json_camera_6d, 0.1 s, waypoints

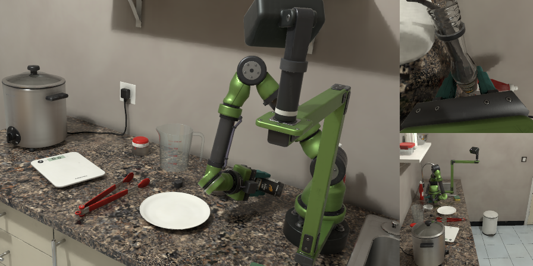R 190 154 1235, 73 11 68, 27 -95 -14, 47. Camera 625, 8 -93 -35
{"arm": {"position": [0.190, 0.154, 1.235], "rotation": [-0.631, -0.279, 0.724, 0.267, -0.954, -0.135], "gripper": 0.047}}

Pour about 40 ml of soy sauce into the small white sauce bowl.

{"arm": {"position": [0.190, 0.152, 1.234], "rotation": [-0.632, -0.265, 0.728, 0.251, -0.959, -0.132], "gripper": 0.037}}
